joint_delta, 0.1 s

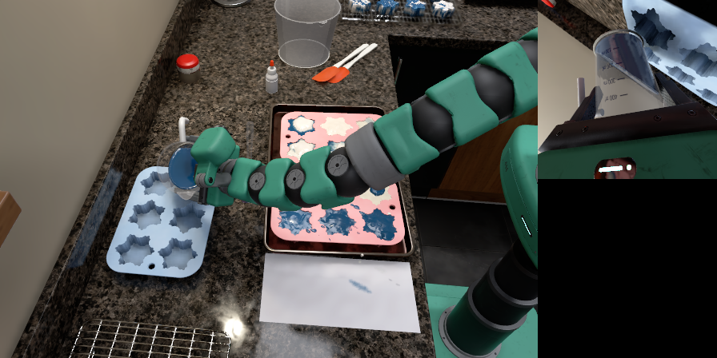R joints 14 18 -29 17 -67 13 75, 826 57 1027, 82 -46 -34, 6 67 -74, 92. Torso joints 374. Camera 610 618 1656, 6 -65 -76, -100 -10 0

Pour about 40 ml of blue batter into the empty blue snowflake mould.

R498501500499497503494490
